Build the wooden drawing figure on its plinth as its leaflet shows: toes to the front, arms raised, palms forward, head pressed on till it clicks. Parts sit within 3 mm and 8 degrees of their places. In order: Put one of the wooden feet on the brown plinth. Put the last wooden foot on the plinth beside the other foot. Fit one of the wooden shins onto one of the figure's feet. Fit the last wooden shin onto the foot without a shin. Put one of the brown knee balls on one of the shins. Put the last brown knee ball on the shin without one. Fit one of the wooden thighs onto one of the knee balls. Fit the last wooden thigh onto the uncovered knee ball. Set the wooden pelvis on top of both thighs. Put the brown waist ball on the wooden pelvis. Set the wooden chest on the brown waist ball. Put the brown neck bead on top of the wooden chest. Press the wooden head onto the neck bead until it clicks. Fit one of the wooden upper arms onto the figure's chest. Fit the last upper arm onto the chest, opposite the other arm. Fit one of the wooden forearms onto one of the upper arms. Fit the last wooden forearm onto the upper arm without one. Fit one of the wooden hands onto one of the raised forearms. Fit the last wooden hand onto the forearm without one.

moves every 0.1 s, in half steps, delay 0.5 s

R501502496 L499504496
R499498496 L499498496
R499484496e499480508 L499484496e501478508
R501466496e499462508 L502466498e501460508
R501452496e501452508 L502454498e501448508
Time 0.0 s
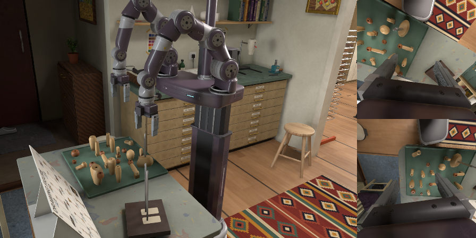C523 R428633619501600500573500432094e453513631 L470644545501600500573500432094e503529559

R501448496e506450511 L502450498e504446510
R499452496e504452510 L499454496e502450510
R499460496e499456506 L499460496e499454508
R499470496e490462504 L499470496e495460505
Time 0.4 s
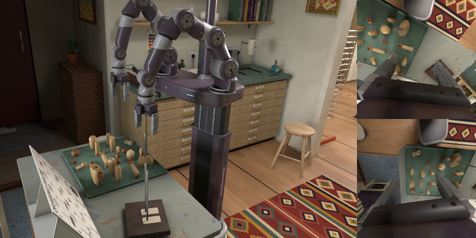C523 R428630619501600500573499432094e454511631 L469641545501600500573499432094e503527559

R499484496e488474500 L499484496e493472505
hold
R501502496
hold
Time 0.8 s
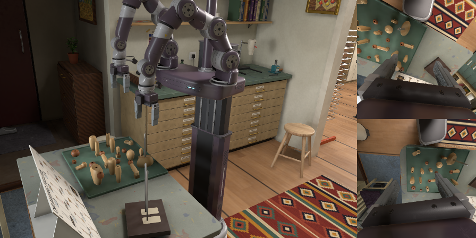C523 R429620619501600500573499432094e455501631 L470630545501600500573500432094e504517560

hold
hold
B500500497
B499501490
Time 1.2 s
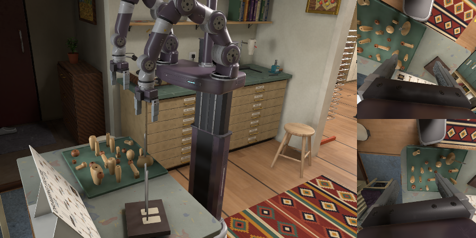C523 R428617619501600500573499432094e453496630 L469627545501600500573499432094e503512559

B498502481
B497503473
B497504465
B497504457
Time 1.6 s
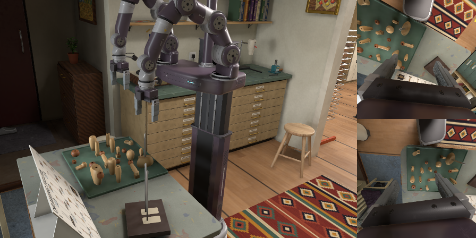C523 R429617619501600500573499432094e453496631 L470627545501600500573499432094e503512559

B496505449
B495506442
B495507435
B495508429
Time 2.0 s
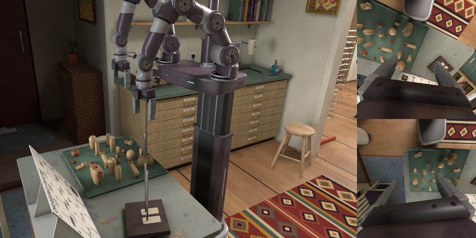C523 R429616624501600500570499429094e454496635 L467627548501600500570499429094e501512561

B494510425
B493510422
B493509418
B493509416
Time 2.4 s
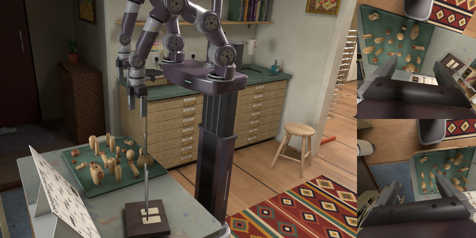C523 R433616641501600500557499418094e459496645 L457627559501600500557499418094e494512566

B493509415
L507502491 B492509414
B493509414
B493509415
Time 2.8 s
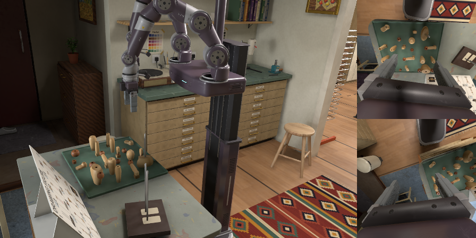C523 R440617658501600500540499409094e469496660 L448628574501600500541499409094e487512575

B493509417
B493508420
B494508425
B494508430
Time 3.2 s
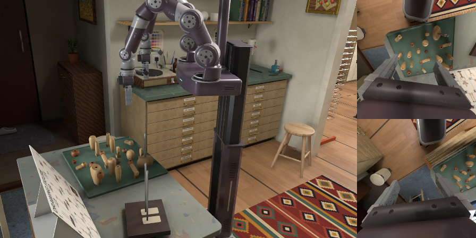C523 R458617681501600499514499401094e485495673 L443628598501600500514499401094e481511586

B494507435
B494507441
B495506448
B496505455
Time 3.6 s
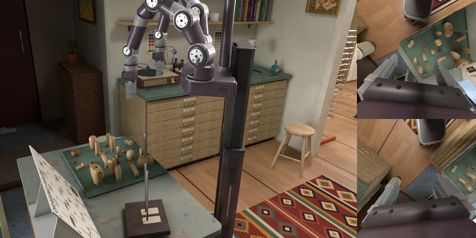C523 R478616696501600499490499401094e502495682 L443627618501600499490499400094e477511599

B497504463
B498503471
B499501480
B499500489
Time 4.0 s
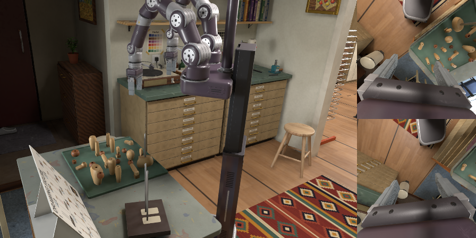C523 R495616704500600499472499404094e516495687 L447627634501600499472499404094e476511610

hold
hold
hold
hold
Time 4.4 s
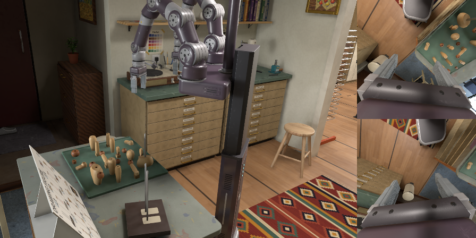C523 R505617707500600499462499407094e525496688 L450627642500600499462499407094e476512616

L492526491500502498500
L485554484497502494500
L478582477496504490500
L473598472496504489500
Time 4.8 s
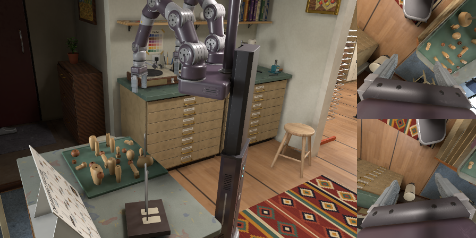C523 R506617707500600499461499408094e526496689 L450627644500600499461499408094e477512617

L468606469496506489500
L468608469496506490460
L470608469496506490460
L470608469494506491460
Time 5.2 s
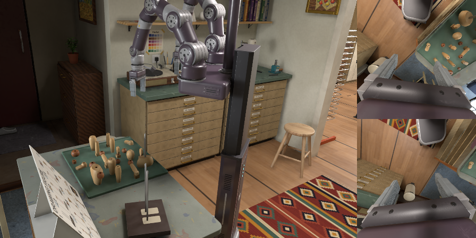C523 R506617707500600499461499408094e526496689 L448634642503600498460499408094e473516618

L470608469494506491500
L470606469494504491500
L473594472496504490500
L476578478497504494500
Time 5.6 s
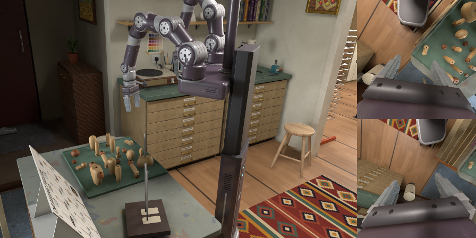C523 R506617707500600499461499408094e526496689 L442656636512599494457500410064e461535620

L483552485497502496500
L492530491
L497516494500502500500
L497512496
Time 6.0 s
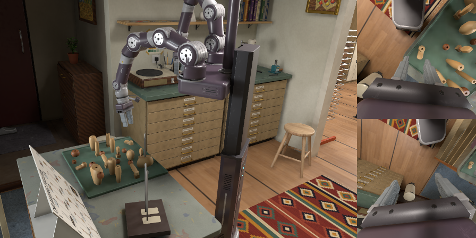C523 R506617707500600499461499408094e526496689 L436675631520598490454500411040e452558619

L498508498
L498506498
hold
hold
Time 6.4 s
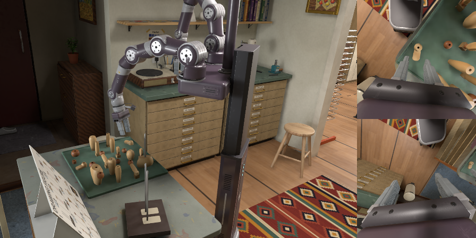C523 R506617707500600499461499408094e526496689 L432687627524596488452500412040e450573616

hold
hold
hold
hold
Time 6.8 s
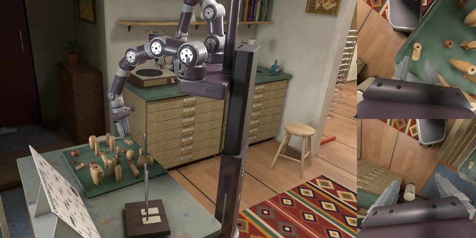C523 R506617707501600499461499408094e526496689 L432689627524596487452501413040e450575616

hold
L502502498
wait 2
L502520500
L504538501498500500500
L504546499
L502544500
L500536500500500500500
L502526500
hold
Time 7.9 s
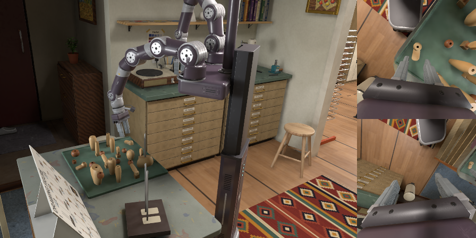C523 R506617707500600499461499408094e526496689 L432690627524596487452500413040e450577615

L502506500
hold
L502502498500500500478
hold
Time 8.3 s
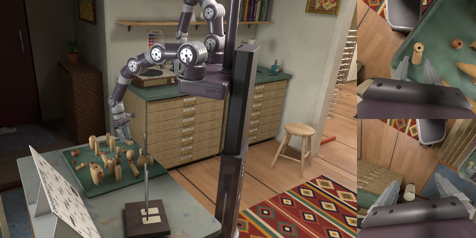C523 R506617707500600499461499408094e526496689 L432699627524596486451500413040e452587615

hold
hold
L500500500
L500494500
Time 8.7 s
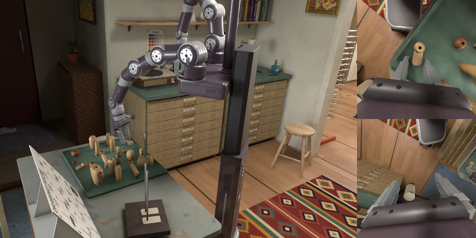C523 R506617707500600499461499408094e526496689 L432700627524596486451500413040e453589615

L502484500
L502472498
L502464498
L502462498500500500500
L502468498
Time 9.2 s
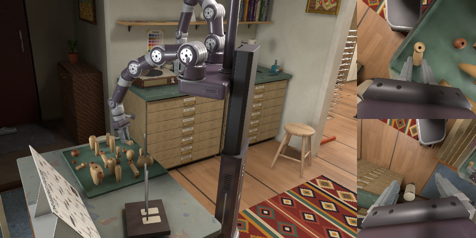C523 R506617707501600499461499408094e526496689 L432700627524596486451499413024e453589615

L500478500
L502490500
hold
hold
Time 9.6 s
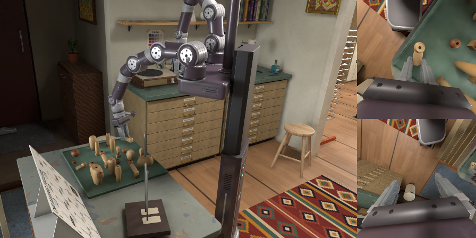C523 R506617707501600499461499408094e526496689 L432695627524596486451500413024e451582615

hold
L494504487500508500500
L485508474500518500500
L478512463500526500500
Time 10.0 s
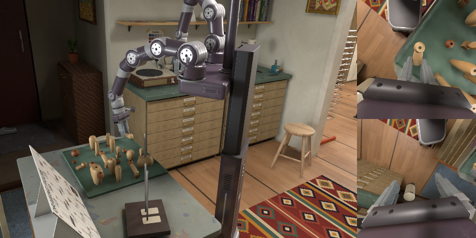C523 R506617707501600499461499408094e526496689 L432690627524596486451499413024e451577616

L475516458500530500500
L473518460498530500500
L480522465498526500500
L486520478500516500500
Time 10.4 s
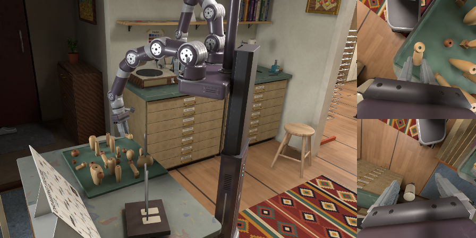C523 R506617707500600499461499408094e526496689 L432690627524596486450499414024e451577616

L494518491500508502500
L499514496
L500510498
L502508498
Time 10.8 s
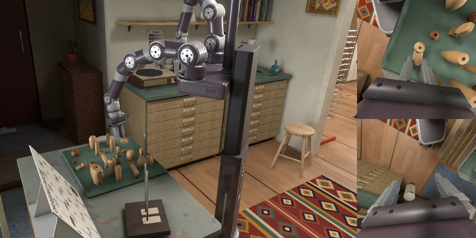C523 R506617707500600499461499408094e526496689 L426693618521596481432500427024e449581612

hold
hold
L500502500
hold
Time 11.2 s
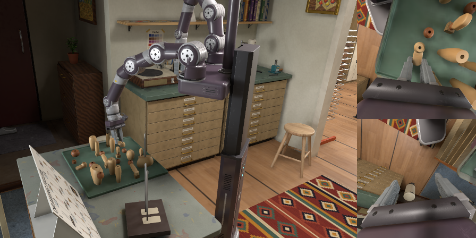C523 R506617707500600499461499408094e526496689 L425697616519596479428500431024e449585610

hold
hold
L502504498
L502508498
L500510498
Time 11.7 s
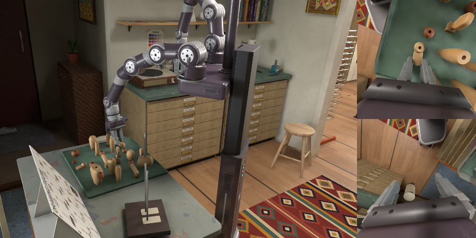C523 R506617707501600499461499408094e526496689 L425697616519596479428500431024e449586610

L500512500500502500500
L500512500
L502512500
L502508498
hold
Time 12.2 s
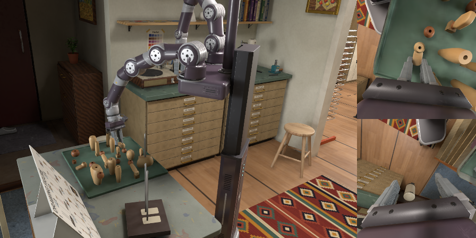C523 R506617707501600499461499408094e526496689 L424698616519596479428500431024e450587610

hold
hold
L502502500500500500510
L502502500500500500509
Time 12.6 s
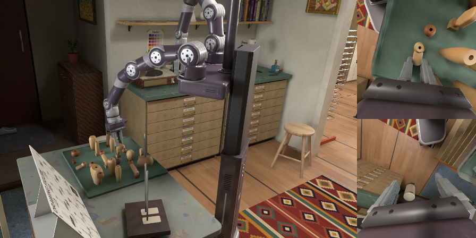C523 R506617707501600499461499408094e526496689 L424700616519596479427500431024e450590610

hold
hold
hold
hold
L502476498
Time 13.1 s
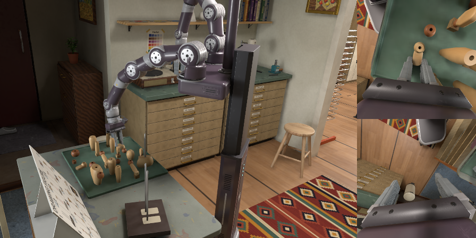C523 R506617707501600499461499408094e526496689 L424701616519596479427500431024e451590610

L502446498500498500500
L500418502500486502500
L507408503500474502500
L509416503500466502500
L510432500500462502507
L509446503502460502500
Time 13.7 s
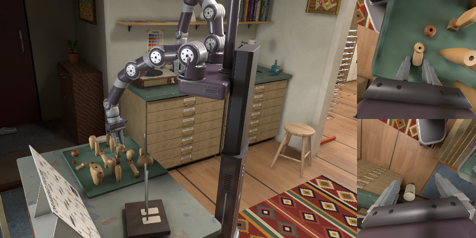C523 R506617707501600499461499408094e526496689 L425700616519596479427500431033e450588610

L509454503502458502500
L507456503500458502500
L506458501500460502500
L508460501500460502500
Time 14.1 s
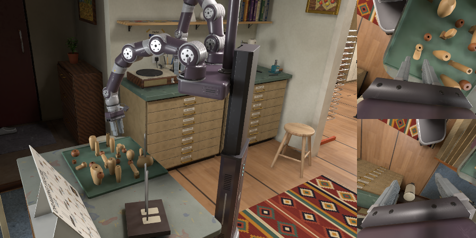C523 R506617707501600499461499408094e526496689 L425682617520596483439499421033e447568610

L509464503503460504500
L507466503501458504500
L506468501500460502500
L502468500500460502500
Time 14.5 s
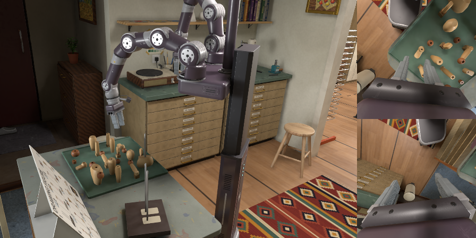C523 R506617707501600499461499408094e526496689 L426671618522597490464498407040e447556608

L504472499501460504500
L504476499501460504500
L504478497498460502500
L502480498498460502500
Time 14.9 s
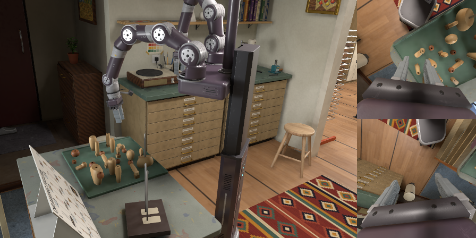C523 R506617707501600499461499408094e526496689 L428663618521598497493498400040e448547606

L502484498499460504500
L502490498499460504500
L501492496498460502500
L503496495498460502500
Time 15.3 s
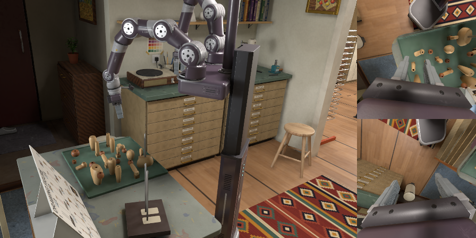C523 R506617707501600499461499408094e526496689 L428657618518598502522498402040e449540604

L501500494498460502500
L503504493498460502500
L501506494499462504500
L501510494497460505500
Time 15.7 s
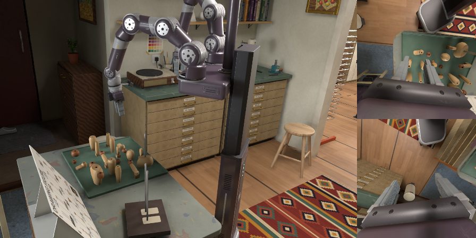C523 R506617707501600499461499408094e526496689 L428653618514599506549498413040e450536603

L503514491496460503500
L503518491496460501500
L503520491496460503500
L505524491496460503500
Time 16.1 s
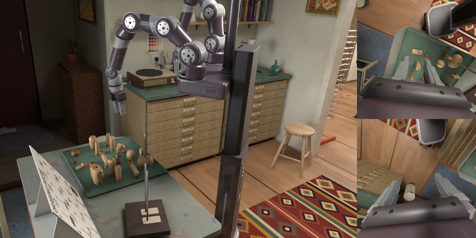C523 R506617707501600499461499408094e526496689 L428653617511599508570498429040e451534601

L507528491498460500500
L504530489498462500500
L504532489496462503500
L506534489496460501500
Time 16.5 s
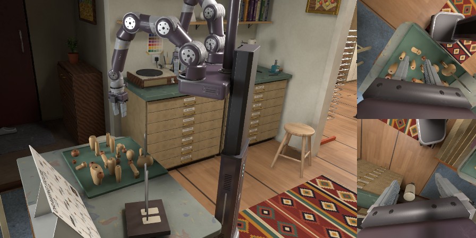C523 R506617707500600499461499408094e526496689 L428655616507599508589498455040e451535601

L506536489496460501500
L504538489496460501500
L506540489496460501500
L508540488496460501500
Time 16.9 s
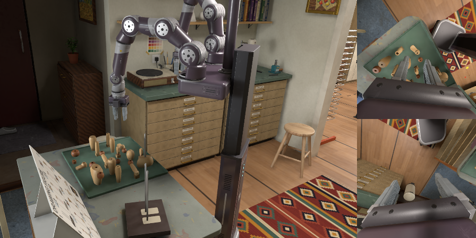C523 R506617707500600499461499408094e526496689 L429661614504600507598498483040e449539602

L508542488496460501500
L508546488498460500500
L508548488498462500500
L507548491496466501500
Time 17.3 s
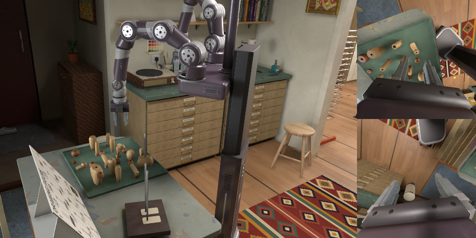C523 R506617707500600499461499408094e526496689 L429668612502600504599498512040e447544602

L507546493496472501500
L505536495498482500500
L502524498500492502500
L500516498
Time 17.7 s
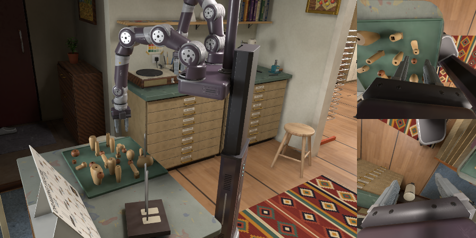C523 R506617707500600499461499408094e526496689 L431677610501600502591498540040e445552603

L504512497
L502508498500500500500
L500506500
hold
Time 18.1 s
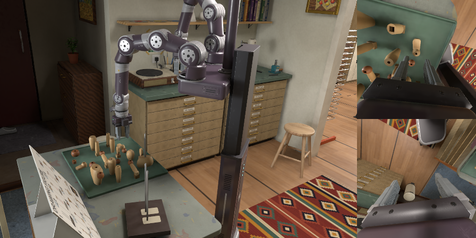C523 R506617707500600499461499408094e526496689 L432686609502600500581499558040e444561604

L502502500
hold
hold
hold
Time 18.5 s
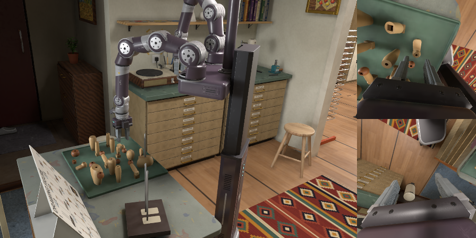C523 R506617707500600499461499408094e526496689 L432688608501600500581499559040e444563604

L502518498
L502536498500498500500
L504546497
L502544498
L502536498502500502500
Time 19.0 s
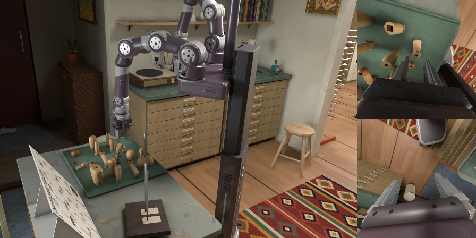C523 R506617707501600499461499408094e526496689 L432689608501600500581499559040e444563604

L502524498
L502512500500500502500
L502506500
hold
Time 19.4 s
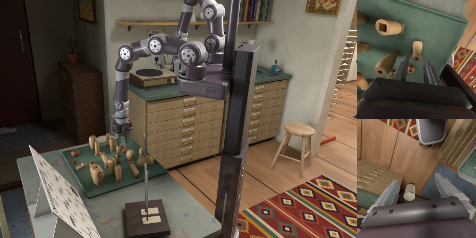C523 R506617707500600499461499408094e526496689 L432696608501600500580499560040e444569604

L502500500500500500480
hold
hold
L502502498
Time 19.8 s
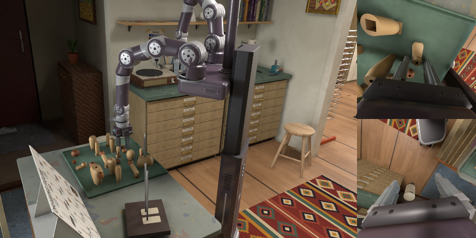C523 R506617707500600499461500408094e526496689 L432700608501600500580499560040e444575603

L500500498
L500494498500500500495
L500484500
L502474500
